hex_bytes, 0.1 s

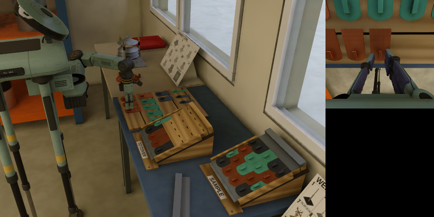R -201 901 1592, 0 100 1, 28 1 -96, 26. Base. Camera 942, 0 50 86, 100 0 0

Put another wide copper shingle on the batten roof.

7FF80D832800800800C78800800800
